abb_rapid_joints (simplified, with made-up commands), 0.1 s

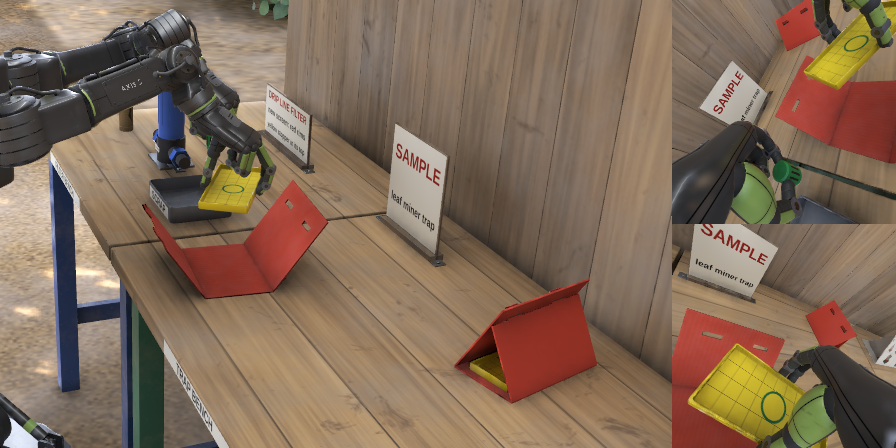R joints 104 -3 -85 67 70 -77 57, 557 129 185, 0 1 -100, 97 26 1, 78, tips 15 -8 124, 24 85 125, 6 85 125, -10 43 56, -22 42 51. L joints 96 79 -70 125 78 -85 47, 416 323 175, 0 0 -100, -100 -3 0, 10, tips 19 -29 107, 18 -63 108, 6 -45 63, -10 -43 56, -22 -42 51. Torso joints 275. Base. Camera 1228 -1340 823, -29 87 -40, 94 35 7
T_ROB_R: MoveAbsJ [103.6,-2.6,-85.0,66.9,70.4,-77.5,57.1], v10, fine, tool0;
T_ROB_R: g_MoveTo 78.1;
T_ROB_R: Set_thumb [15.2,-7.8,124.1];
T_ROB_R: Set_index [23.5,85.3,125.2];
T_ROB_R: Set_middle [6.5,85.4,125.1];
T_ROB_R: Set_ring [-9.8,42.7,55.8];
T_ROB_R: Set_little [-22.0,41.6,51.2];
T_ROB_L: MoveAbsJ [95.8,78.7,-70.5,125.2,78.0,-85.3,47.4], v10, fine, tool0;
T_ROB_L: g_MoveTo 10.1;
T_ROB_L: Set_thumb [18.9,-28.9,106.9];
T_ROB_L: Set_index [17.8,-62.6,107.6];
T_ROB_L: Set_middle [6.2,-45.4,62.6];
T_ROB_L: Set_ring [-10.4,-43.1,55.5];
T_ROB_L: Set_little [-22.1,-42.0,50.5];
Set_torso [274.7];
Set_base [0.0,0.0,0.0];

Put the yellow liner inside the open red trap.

T_ROB_R: MoveAbsJ [103.6,-2.2,-85.0,67.1,70.4,-77.4,57.0], v200, fine, tool0;
T_ROB_R: g_MoveTo 63.2;
T_ROB_R: Set_thumb [15.2,3.5,126.2];
T_ROB_R: Set_index [23.5,78.8,124.9];
T_ROB_R: Set_middle [6.4,79.8,124.4];
T_ROB_R: Set_ring [-9.9,42.2,56.3];
T_ROB_R: Set_little [-21.4,40.8,51.9];
T_ROB_L: MoveAbsJ [95.9,78.3,-70.5,125.2,77.8,-85.6,47.7], v150, fine, tool0;
T_ROB_L: g_MoveTo 0.0;
T_ROB_L: Set_thumb [18.7,-33.1,104.8];
T_ROB_L: Set_index [18.7,-54.8,103.3];
T_ROB_L: Set_middle [6.3,-45.4,62.5];
T_ROB_L: Set_ring [-10.7,-43.4,55.4];
T_ROB_L: Set_little [-21.7,-41.9,50.4];
Set_base [-27.6,27.7,-1.6];
